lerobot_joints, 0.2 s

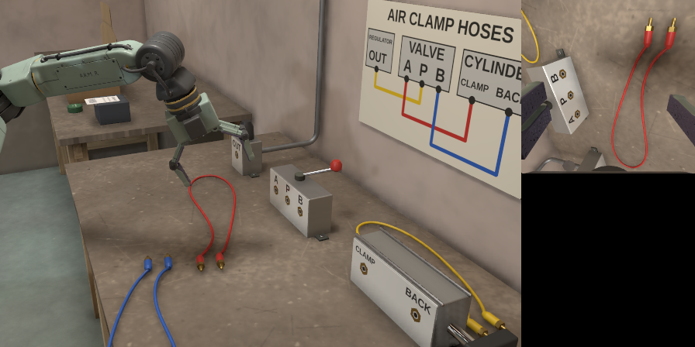R joints -83 107 67 117 -104 -83 64, 682 125 183, 39 -4 -92, -89 23 -39, 120. Torso joints 562. Base. Camera 371 -741 579, 38 83 -40, 91 -42 0
{"j1.pos": -83.3, "j2.pos": 107.4, "j3.pos": 66.7, "j4.pos": 116.8, "j5.pos": -103.6, "j6.pos": -82.5, "j7.pos": 64.3, "grip.pos": 100, "t1.pos": 561.9, "forward.pos": 0.0, "left.pos": 0.0, "turn_left.pos": 0.0}

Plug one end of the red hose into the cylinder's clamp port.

{"j1.pos": -84.1, "j2.pos": 107.0, "j3.pos": 69.0, "j4.pos": 114.7, "j5.pos": -108.2, "j6.pos": -83.6, "j7.pos": 72.0, "grip.pos": 100, "t1.pos": 561.6, "forward.pos": -0.3, "left.pos": 0.2, "turn_left.pos": 0.0}
